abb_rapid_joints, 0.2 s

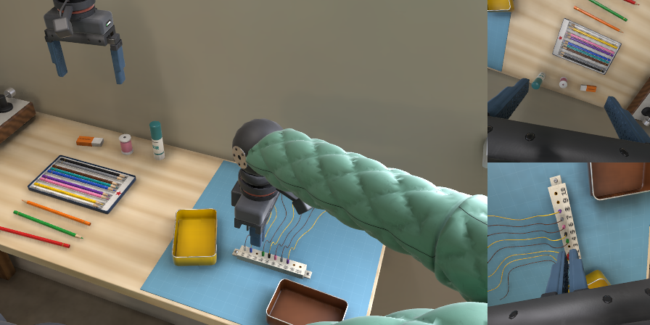R joints -9 111 9 139 104 -75 -32, 479 -398 58, 0 1 -100, -99 14 0, 4. L joints 112 27 -86 107 113 -97 82, 641 -35 257, 0 0 -100, 0 100 0, 110. Torso joints 453. Camera -117 -510 754, 74 17 -65, 22 -97 0
T_ROB_R: MoveAbsJ [-8.7,110.5,9.4,138.8,103.8,-74.7,-31.7], vmax, fine, tool0;
T_ROB_R: g_MoveTo 4.2;
T_ROB_L: MoveAbsJ [111.6,26.6,-85.8,106.7,112.5,-97.4,82.3], vmax, fine, tool0;
T_ROB_L: g_MoveTo 110.0;
Set_torso [452.5];

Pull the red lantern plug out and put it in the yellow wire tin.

T_ROB_R: MoveAbsJ [-8.7,110.6,9.6,138.8,104.0,-74.8,-31.8], vmax, fine, tool0;
T_ROB_R: g_MoveTo 5.6;
